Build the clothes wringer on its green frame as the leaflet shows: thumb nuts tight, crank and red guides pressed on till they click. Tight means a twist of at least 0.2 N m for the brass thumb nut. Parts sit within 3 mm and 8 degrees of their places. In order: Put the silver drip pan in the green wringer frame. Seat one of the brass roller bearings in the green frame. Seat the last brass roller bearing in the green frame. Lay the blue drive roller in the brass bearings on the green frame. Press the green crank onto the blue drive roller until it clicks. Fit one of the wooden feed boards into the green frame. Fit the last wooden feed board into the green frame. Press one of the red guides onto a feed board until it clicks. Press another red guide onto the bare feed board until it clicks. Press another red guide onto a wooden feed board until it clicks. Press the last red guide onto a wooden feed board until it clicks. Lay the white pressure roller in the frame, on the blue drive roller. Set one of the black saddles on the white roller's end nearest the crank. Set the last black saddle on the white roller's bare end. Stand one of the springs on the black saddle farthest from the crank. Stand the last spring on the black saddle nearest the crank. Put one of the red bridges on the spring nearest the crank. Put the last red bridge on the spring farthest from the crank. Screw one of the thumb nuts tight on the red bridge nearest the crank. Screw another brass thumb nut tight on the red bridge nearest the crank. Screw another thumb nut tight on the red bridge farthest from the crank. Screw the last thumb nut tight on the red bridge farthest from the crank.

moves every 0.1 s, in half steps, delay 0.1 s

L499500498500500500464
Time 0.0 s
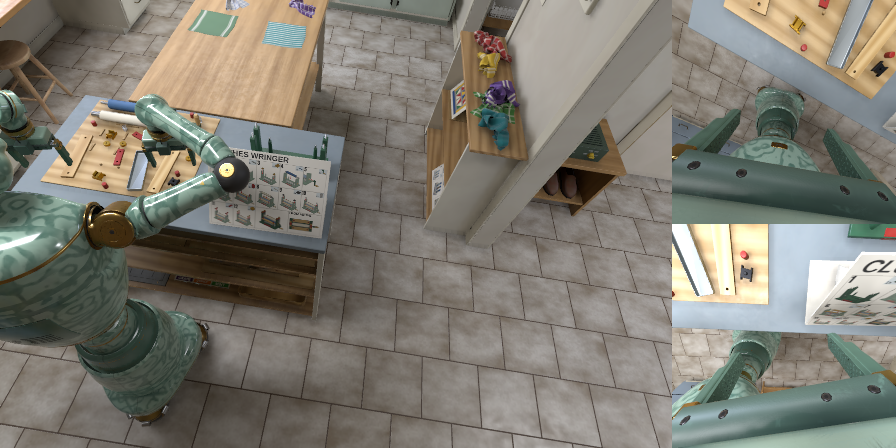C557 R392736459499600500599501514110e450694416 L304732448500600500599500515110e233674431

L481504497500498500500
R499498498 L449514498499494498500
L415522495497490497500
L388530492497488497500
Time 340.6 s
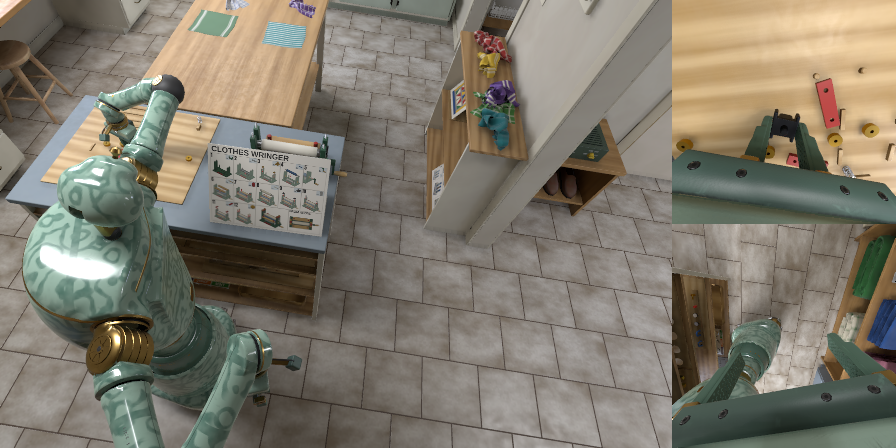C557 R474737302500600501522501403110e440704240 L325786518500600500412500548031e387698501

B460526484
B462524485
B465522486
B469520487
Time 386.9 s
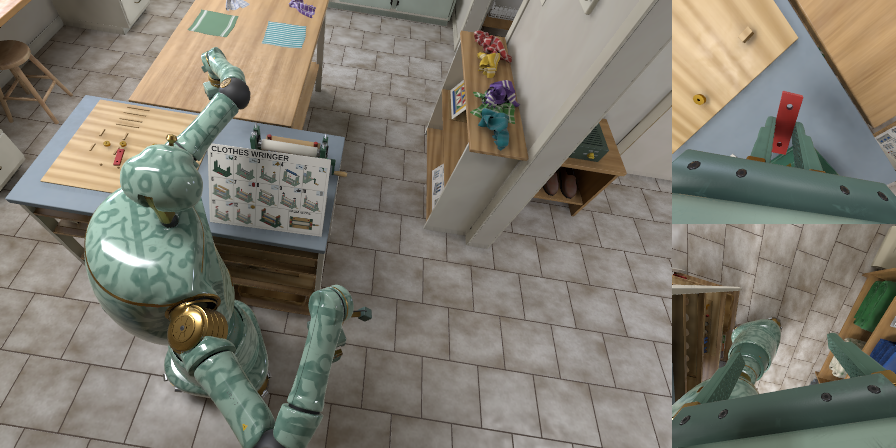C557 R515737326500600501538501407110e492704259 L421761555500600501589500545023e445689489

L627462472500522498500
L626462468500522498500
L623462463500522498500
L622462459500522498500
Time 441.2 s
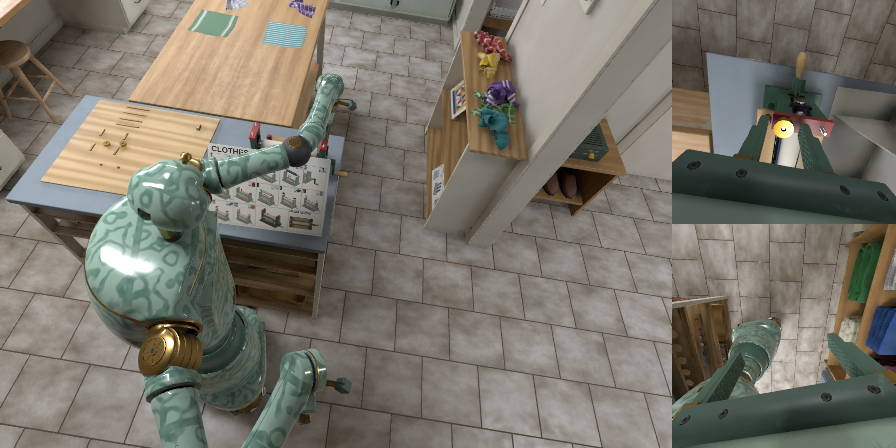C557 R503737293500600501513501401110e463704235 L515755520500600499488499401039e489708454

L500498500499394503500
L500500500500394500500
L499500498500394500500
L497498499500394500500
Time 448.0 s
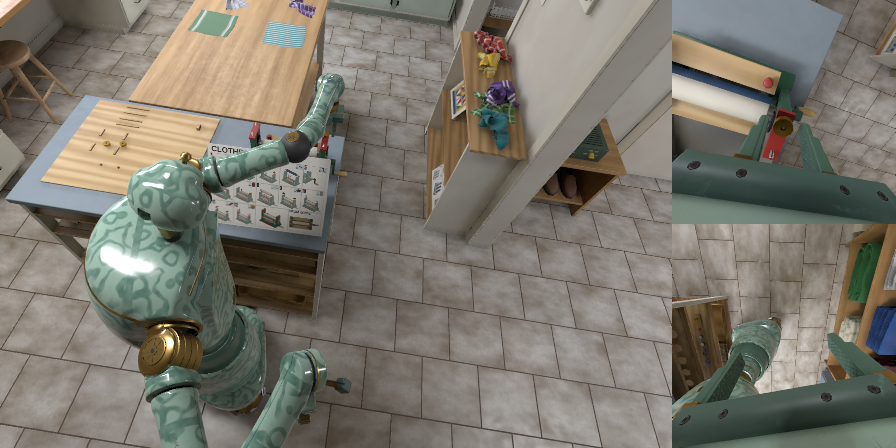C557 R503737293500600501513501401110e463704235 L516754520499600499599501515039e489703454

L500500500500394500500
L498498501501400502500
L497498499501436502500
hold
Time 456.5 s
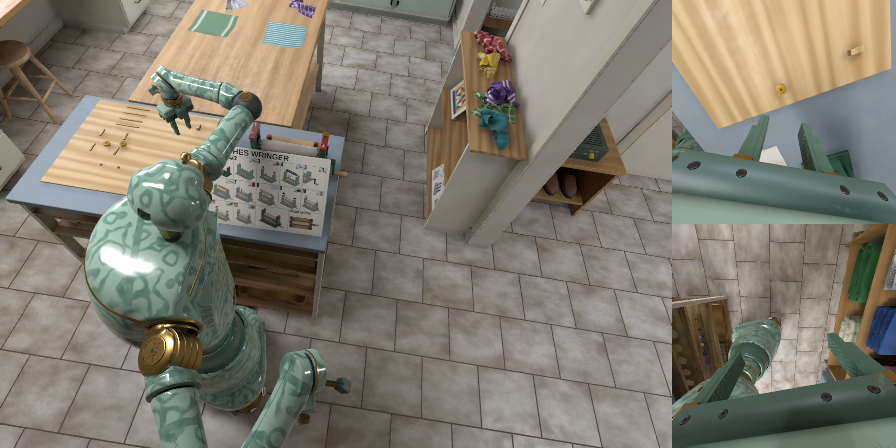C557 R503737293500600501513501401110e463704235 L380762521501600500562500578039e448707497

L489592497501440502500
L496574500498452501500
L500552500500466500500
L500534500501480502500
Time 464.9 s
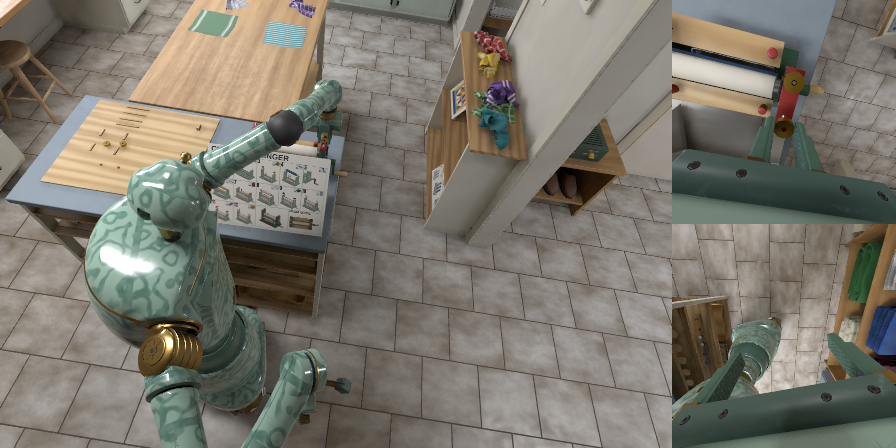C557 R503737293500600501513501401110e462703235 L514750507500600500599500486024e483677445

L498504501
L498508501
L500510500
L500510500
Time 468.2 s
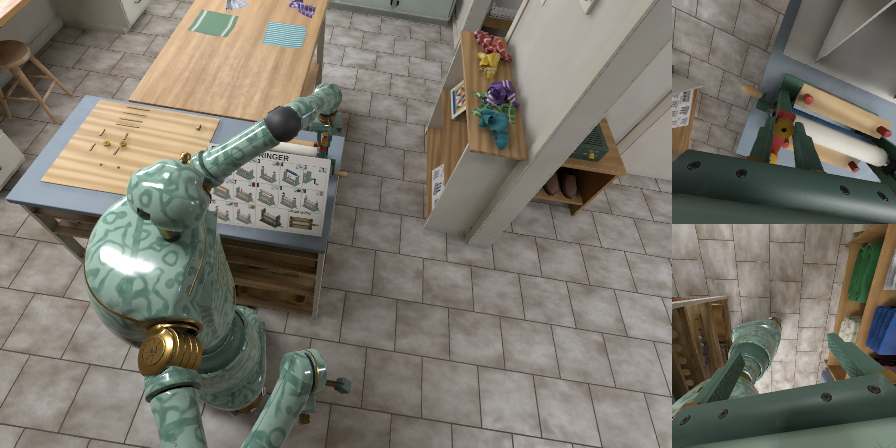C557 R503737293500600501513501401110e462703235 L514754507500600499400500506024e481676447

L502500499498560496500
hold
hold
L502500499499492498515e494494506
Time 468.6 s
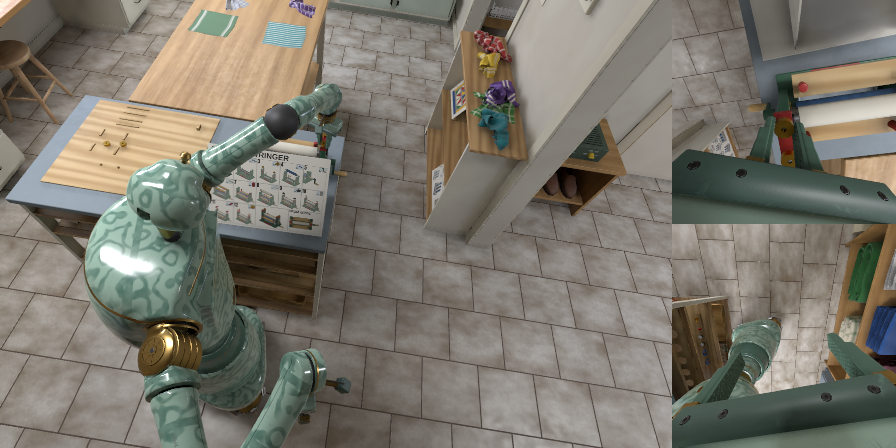C557 R503737293500600501513501401110e462703235 L514754507500600499413501550024e480675448

L500500500500456500500e498498501
L498500501500416500500
L498500501500396500500
L500500500498394501500e508510494
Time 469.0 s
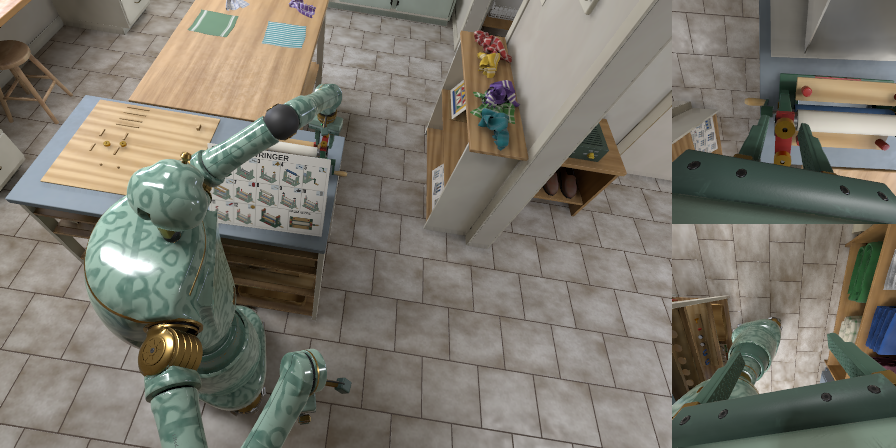C557 R503737293500600501513501401110e462703235 L514754507501600499402501521039e481675448

L500500500499394503500
L498498501499394503500
L500500500501394502500e506508494
L498500501501394502500
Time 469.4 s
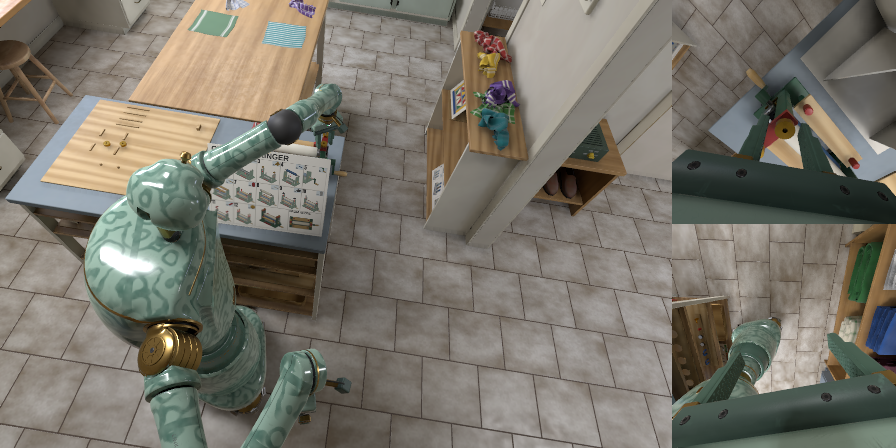C557 R503737293500600501513501401110e462703235 L514754507501600499416500446039e483678446

L498498501498394501500
L498498501498392501500e504506498
L500500500499392503500
L499500498501394502500
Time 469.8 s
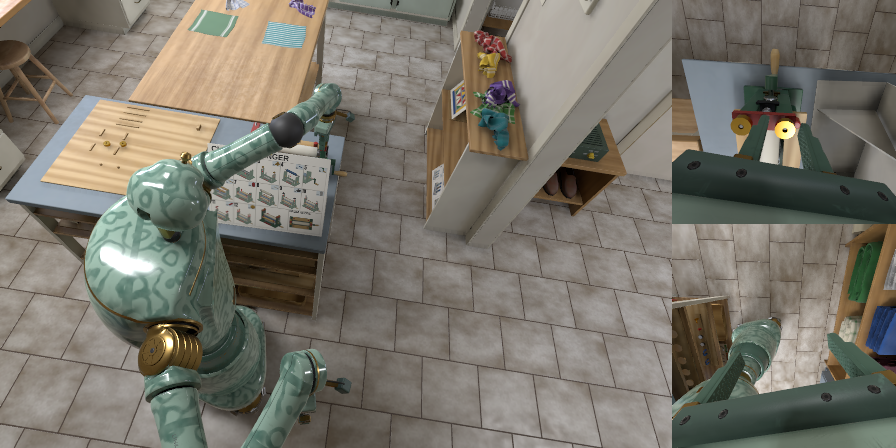C557 R503737293500600501513501401110e462703235 L514754507501600499489499401039e484680445

L499500498500394500500e503504494
L500500500500394500500
L498500501498394501500
L498500501498394501500e502504499
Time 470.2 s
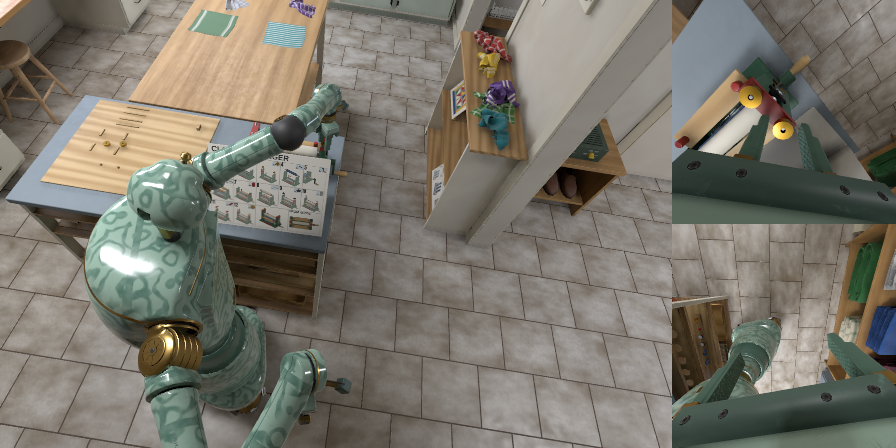C557 R503737293500600501513501401110e462703235 L514754507501600499562499422039e485681444

L500498500499394503500
L500498500499392503500
L500500500500394500500e503504496
L498500501500394500500
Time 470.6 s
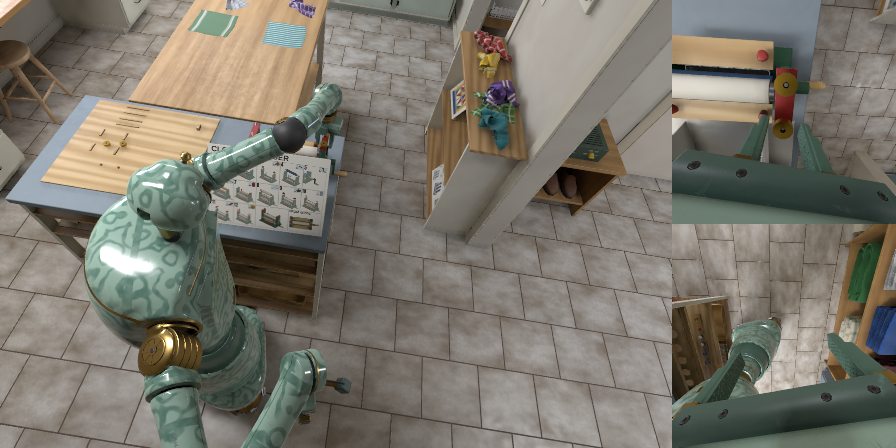C557 R503737293500600501513501401110e462703235 L514754507500600499598500479039e486682444

L497498499500394500500
L499498498499394503500e501502497
L500500500499394503500
L498500501500392500500
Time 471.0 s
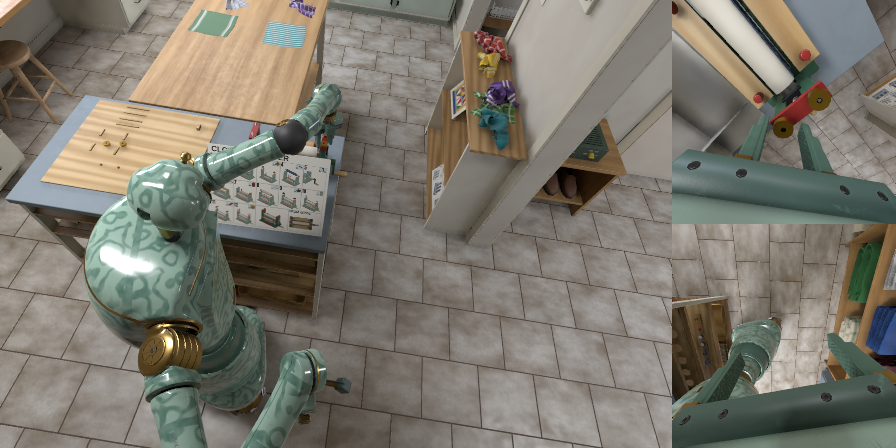C557 R503737293500600501513501401110e462703235 L514754507501600499584500554039e486683443

L500500500500392500500e502502499
L500498500498394501500
L498498501498394501500
L498500501501400502500e502502499
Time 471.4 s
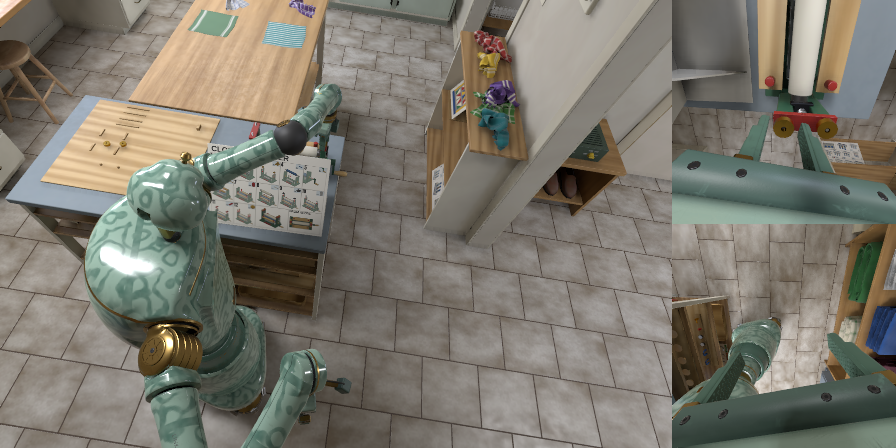C557 R503737293500600501513501401110e462703235 L514754507501600498521501598039e486684443

L500500500501438502500
L499498498500476500500
hold
hold
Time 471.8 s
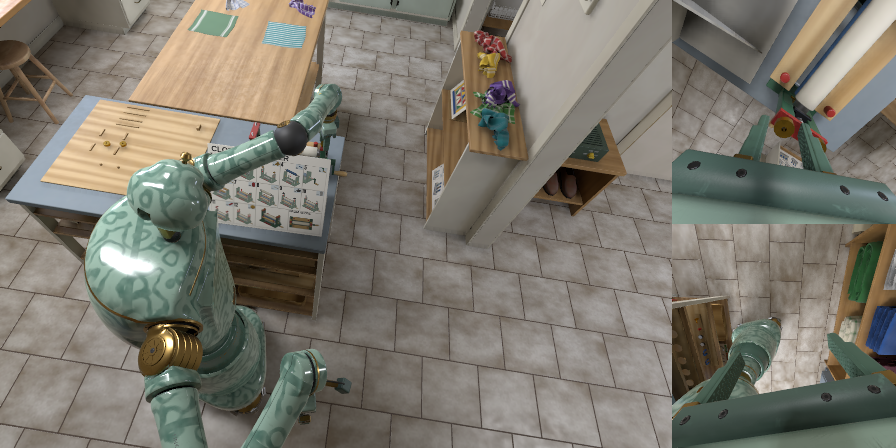C557 R503737293500600501513501401110e462703235 L514754507501600499473501596039e487684443

L498500501500508500461
L498500501500546500500
L498500501500586500500
L498500501501604497500
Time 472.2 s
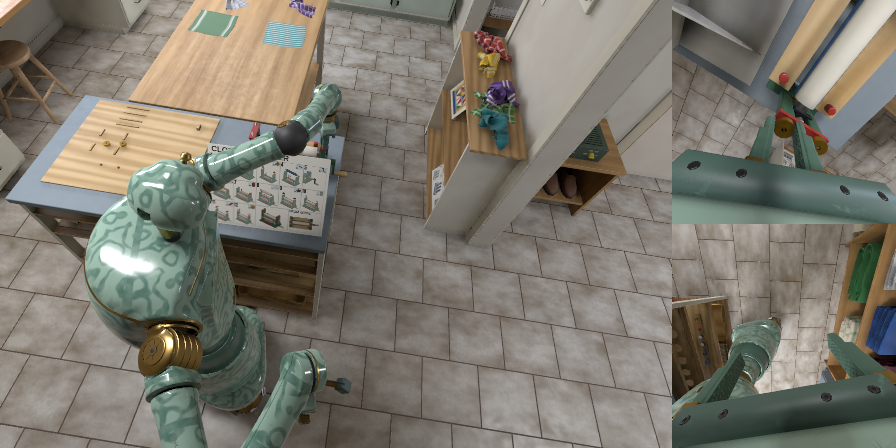C557 R503737293500600501513501401110e462703235 L514754507501600499486501599024e487684443

L498500501501608497500
L498500501502608499500
L499500503502608499500
L499500503501608497500
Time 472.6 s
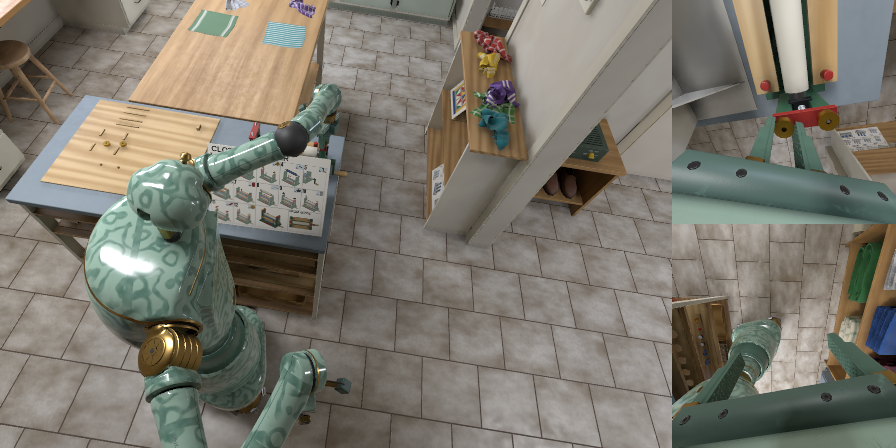C557 R503737293500600501513501401110e462703235 L514754507501600499560501580024e487685442

L499500503501608497500
L501500502502608499500
L501498502502608499500
L501498502501608497500
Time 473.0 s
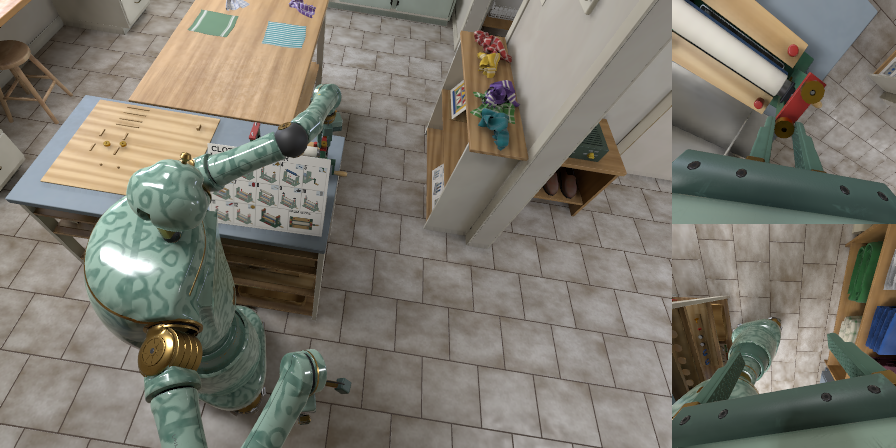C557 R503737293500600501513501401110e462703235 L514755507501600499599500513024e487685442

L501498502501608497500
L500498500501608497500
L500498500502608499500
L500498500502608499500
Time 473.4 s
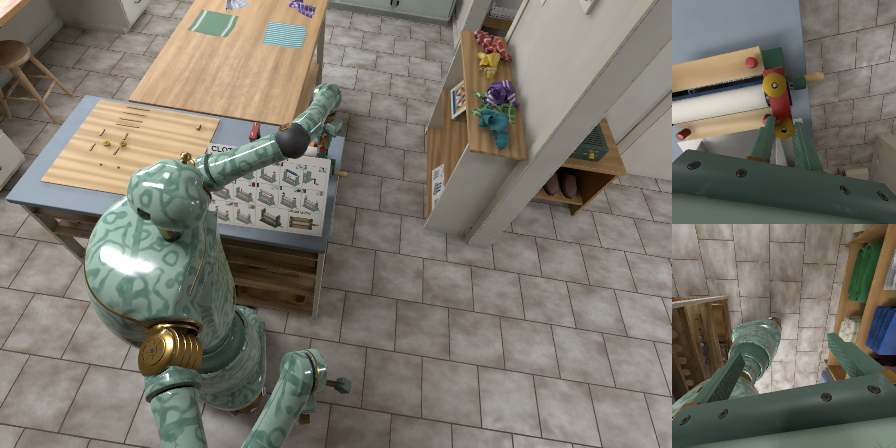C557 R503737293500600501513501401110e462703235 L514755507501600499579499439023e488686442

L500498500501608497500
L500498500501608497500
L500498500501608497500
L500498500499608498500
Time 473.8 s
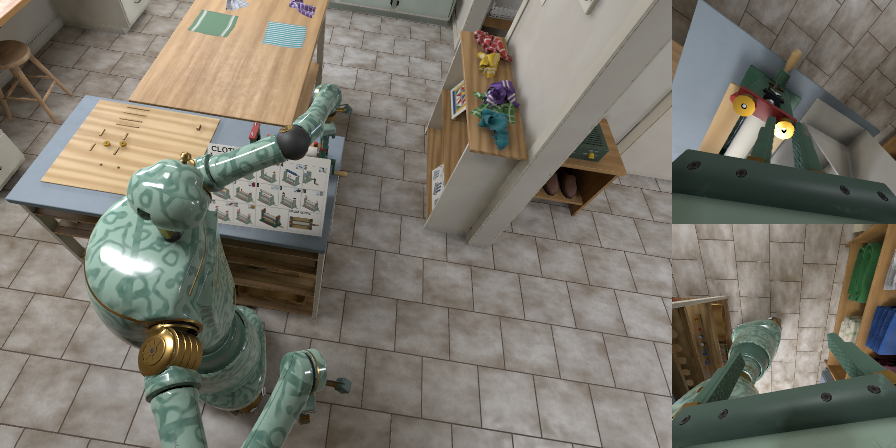C557 R503737293500600501513501401110e462703235 L514755507500600499512499401023e488687441

L500498500500608500500
L500498500501608497500
L500498500501608497500
L500498500502610499500
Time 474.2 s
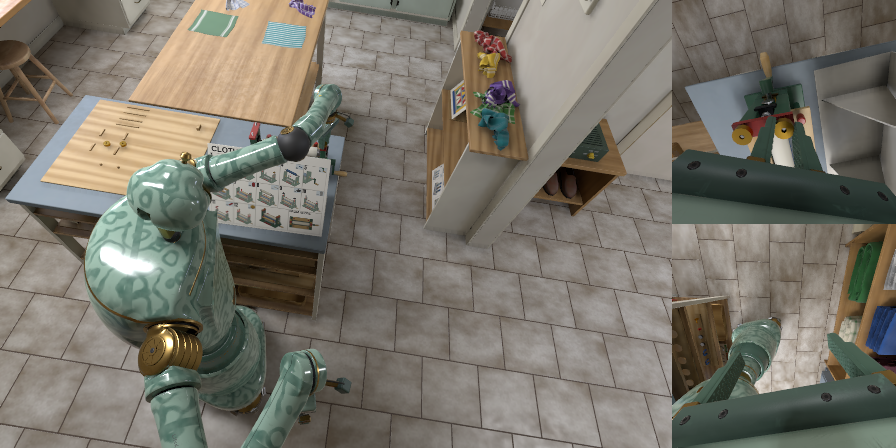C557 R503737293500600501513501401110e462703235 L514755507500600499437499422023e489688441

L500498500502608499500
L500498500501608497500
L500498500501608497500
L500498500501608497500
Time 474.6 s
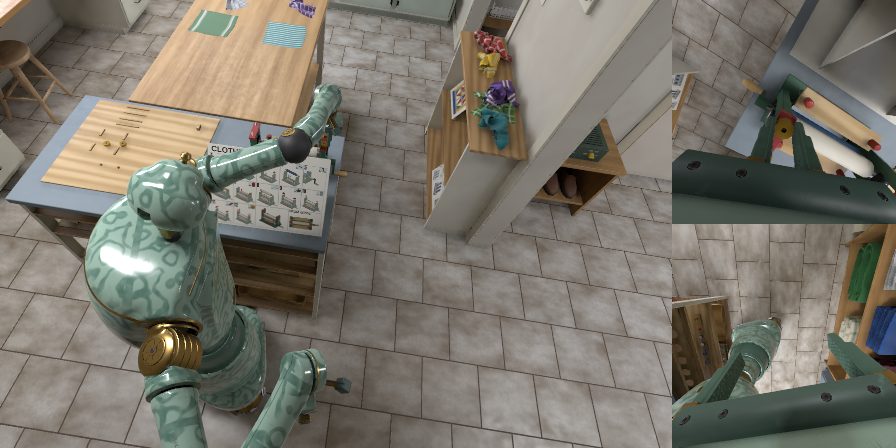C557 R503737293500600501513501401110e462703235 L514755507500600499400500501022e489690440

L500498500501600497500
L500498500501564497500
hold
L500498500499504498500
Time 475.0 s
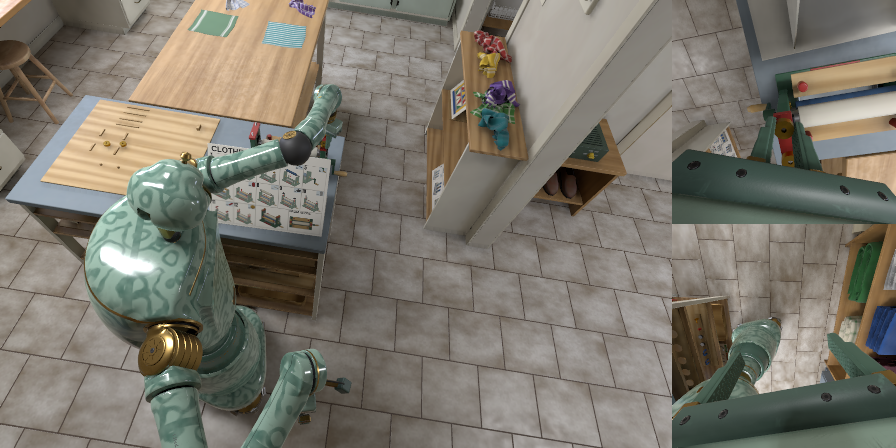C557 R503737293500600501513501401110e462703235 L514755507500600499416500554022e490691440

hold
L500498500499494498517
L500498500500456500500e496490500
L500498500500416500500
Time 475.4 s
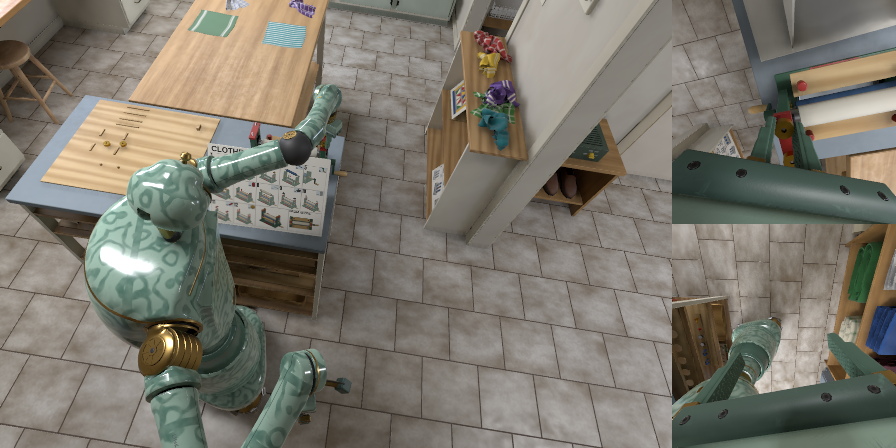C557 R503737293500600501513501401110e462703235 L514755507500600499414500551036e489690440

L500498500500398500500
L498500501500394500500
L498500501500394500500
L497500499500392500500
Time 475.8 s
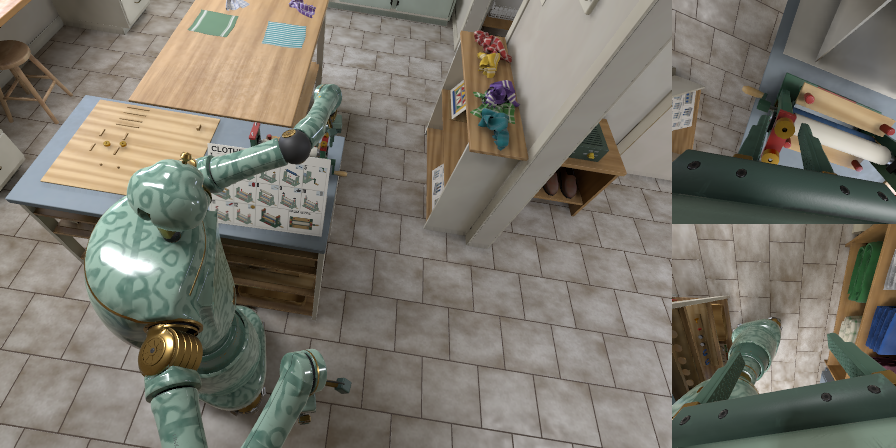C557 R503737293500600501513501401110e462703235 L514755507500600500401500489039e489690440

L499498498500392500500e497492499
L500498500498394501500
L498498501498394501500
L498500501498394501500
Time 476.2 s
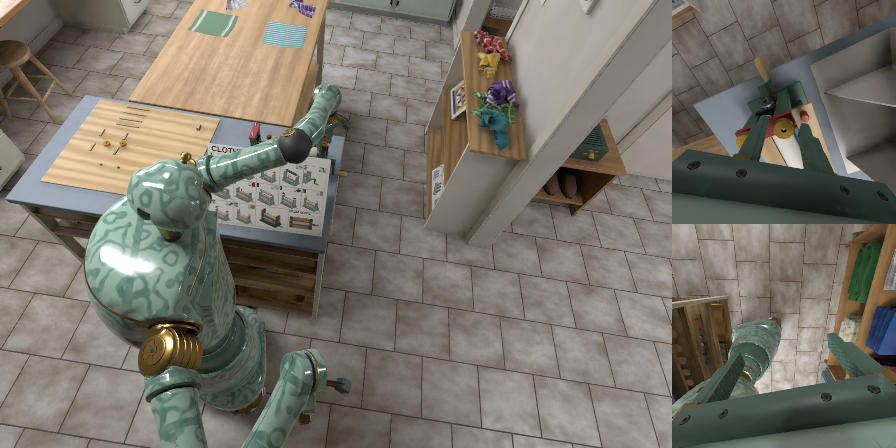C557 R503737293500600501513501401110e462703235 L514754507501600499437500422039e489689440

L500500500500394500500
L500498500500394500500e497494499
L498498501500392500500
L498498501498394501500
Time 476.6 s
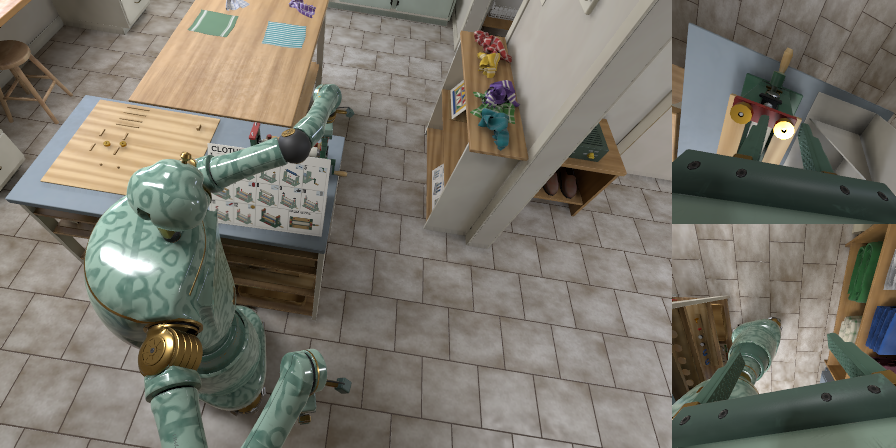C557 R503738293500600501513501401110e462703235 L514755507501600500511499401039e489688440

L498498501498394501500
L500500500498394501500e496494502
L499500498500392500500
L497498499500392500500
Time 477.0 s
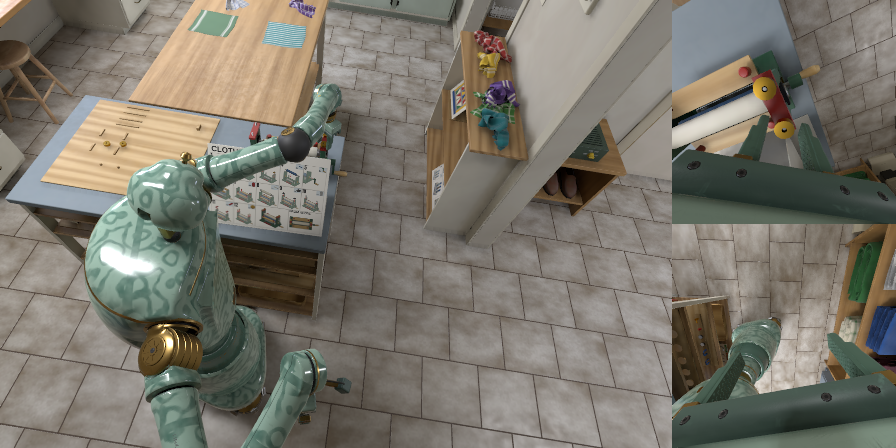C557 R503737293500600501513501401110e462703235 L514755507501600499584499445039e489688441

L498498501500394500500
L500498500498394501500
L500498500498394501500e496494502
L498498501500394500500
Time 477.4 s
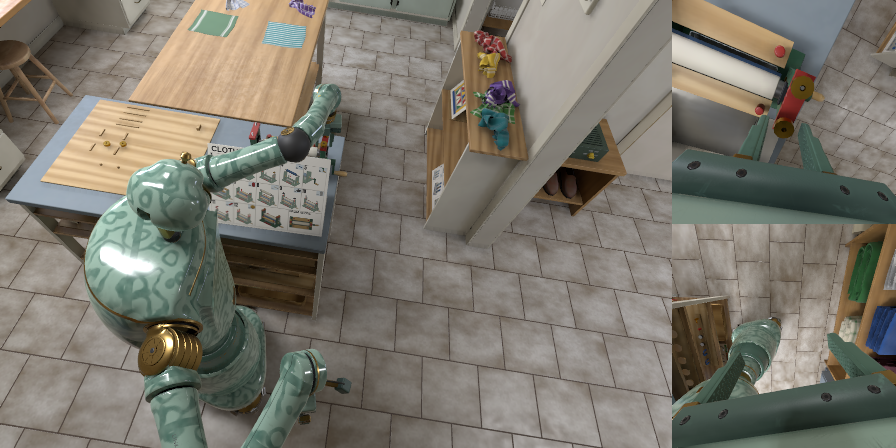C557 R503738293500600501513501401110e462703235 L514754507501600499599499511039e489688441

L498498501500392500500
L500500500498392501500
L500500500498394501500
L498500501501394502500e497494499
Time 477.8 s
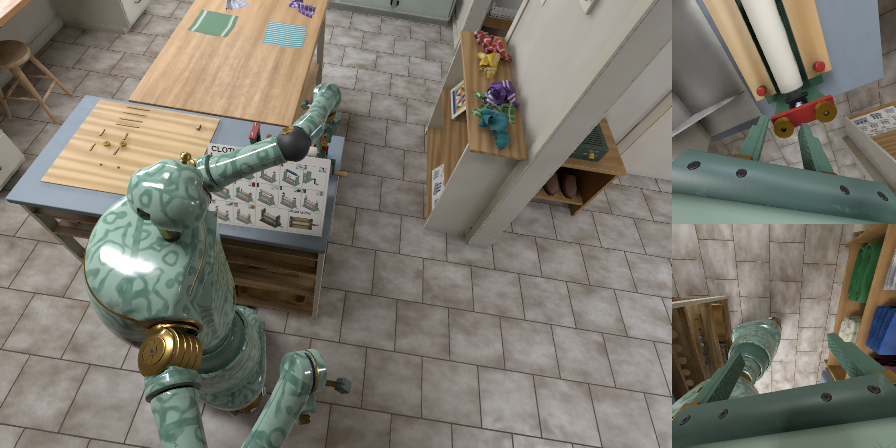C557 R503737293500600501513501401110e462703235 L514754507501600499562500578039e488688441

L498498501501394502500
L500498500500400500500
L500498500500438500500
L497500499500476500500
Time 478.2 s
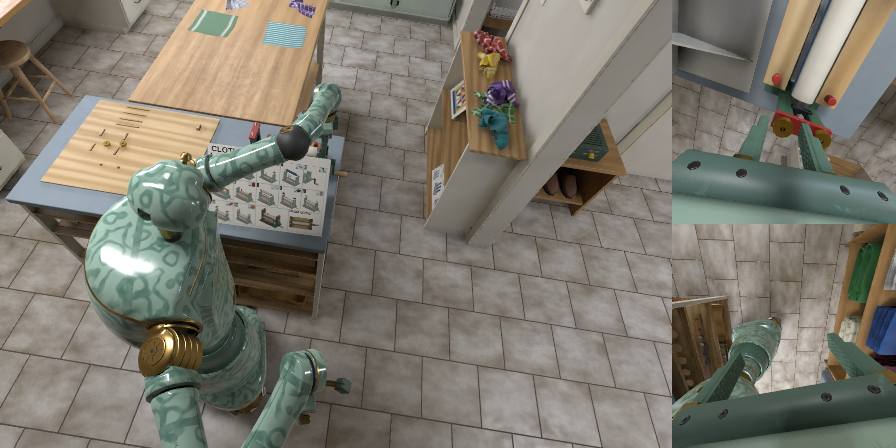C557 R503737293500600501513501401110e462703235 L514754507501600499491501600039e488687441

hold
L500498500
L500498500
L500500500500508500460
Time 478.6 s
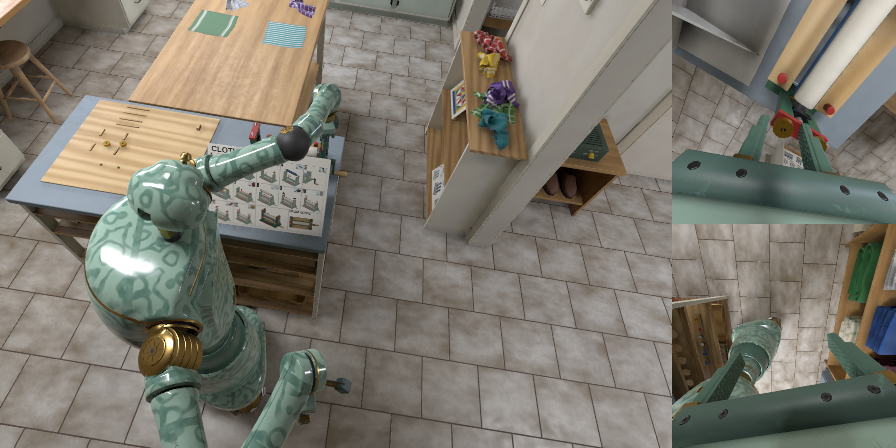C557 R503737293500600501513501401110e463703235 L514754507501600499480501598039e488687441

L500500500500544500500
L500498500500584500500
L500498500500602500500
L500500500501606497500
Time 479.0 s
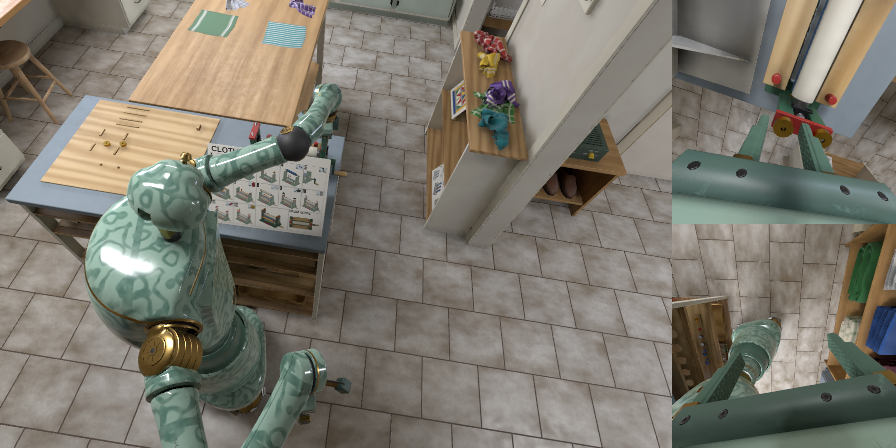C557 R503737293500600501513501401110e463703235 L514754507500600499512501599039e488688441

L499500498499606498500
L499500503502606499500
L499500503502606499500
L499500503502606499500
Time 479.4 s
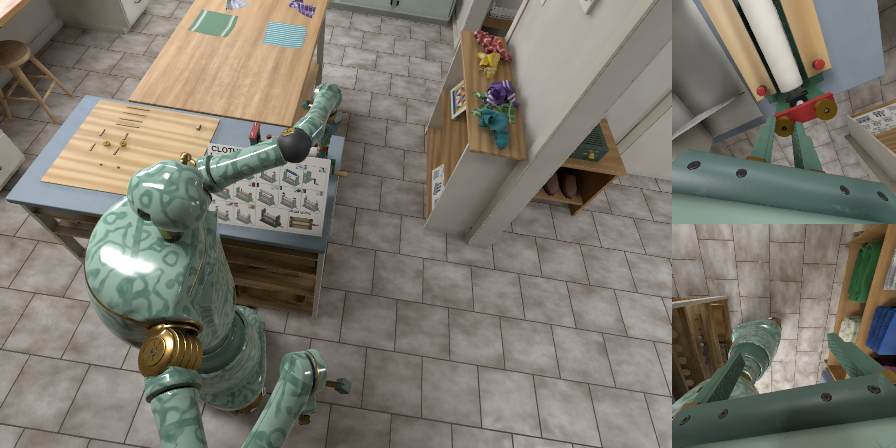C557 R503737293500600501513501401110e462703235 L514754507500600499584500554023e489689440

L499498503500606500500
L499498503499606498500
L499498503501606497500
L499498503501606497500
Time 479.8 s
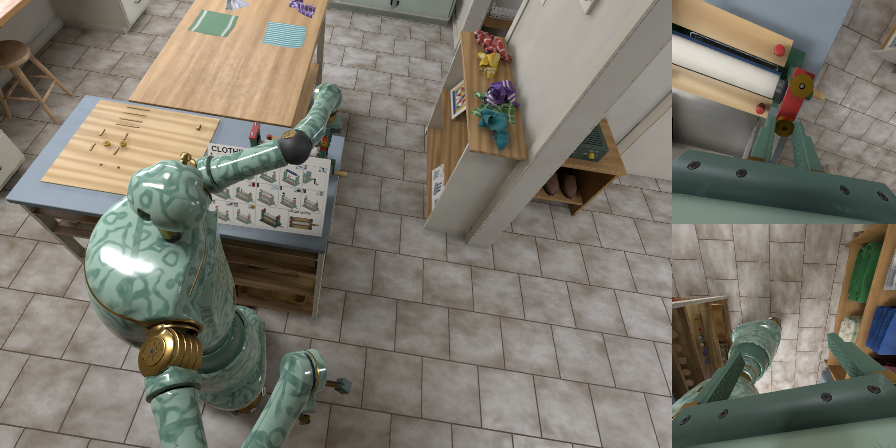C557 R503738293500600501513501401110e462703235 L514754507500600499599500489022e489690440

L500498500501606497500
L500498500501606497500
L500498500502608499500
L500498500502608499500
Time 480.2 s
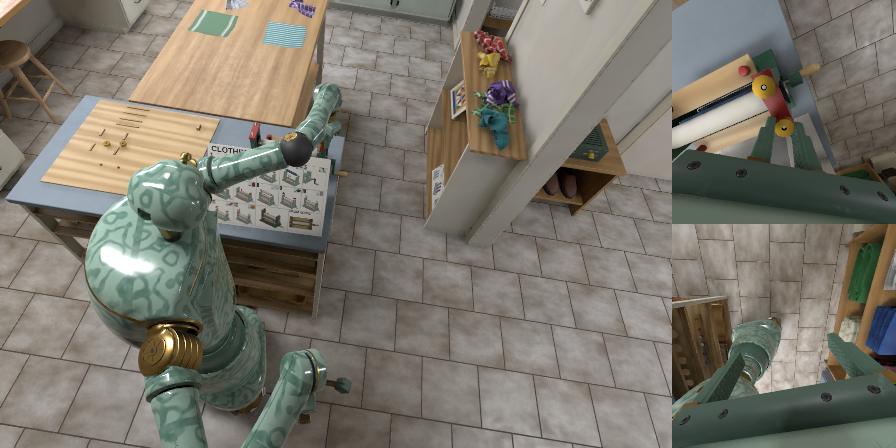C557 R503737294500600501513501401110e463703235 L513754507500600499563499422022e490692439

L500498500500606500500
L500498500500606500500
L500498500501606497500
L502498499501606497500
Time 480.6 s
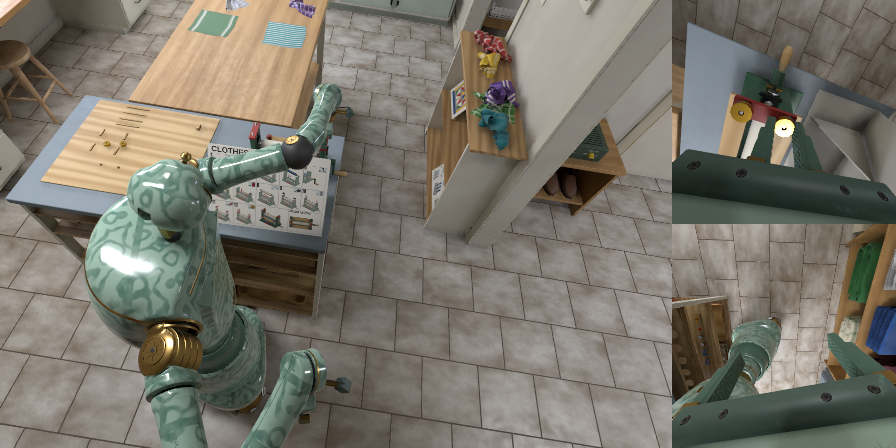C557 R503737294500600501513501401110e463703235 L513754507499600499480499402022e491695439

L502498499502606499500
L500498500502606499500
L499498498502606499500
L499498498501606497500
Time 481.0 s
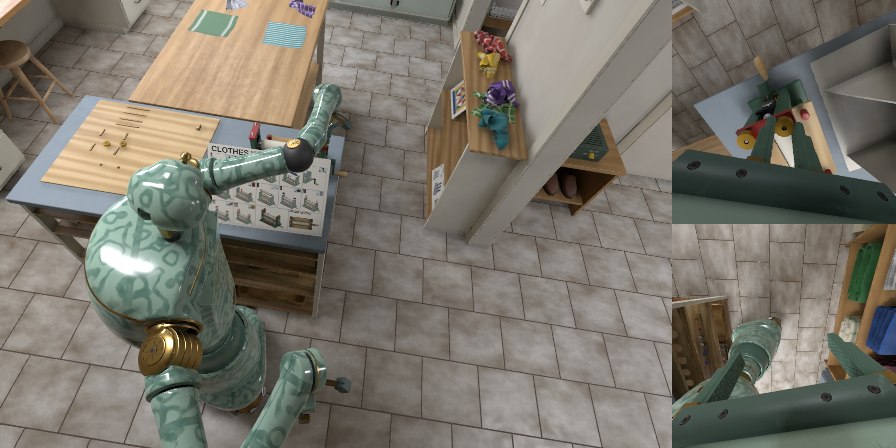C557 R503737294500600501513501401110e463703235 L513754507500600500417500445022e492697438

L499498498499608498500
L499498498500608500500
L499498498500606500500
L499498498502598499500
